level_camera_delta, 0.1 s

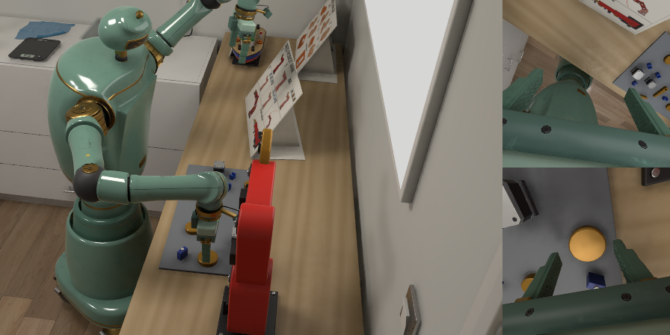R -47 1073 1097, 0 100 0, -9 0 -100, 70. L 4 786 1729, -14 99 1, 28 5 -96, 110. Base. Camera 1128, 4 59 81, 100 -6 0

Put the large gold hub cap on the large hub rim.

R500509500500500500494 L500500500 B500500500
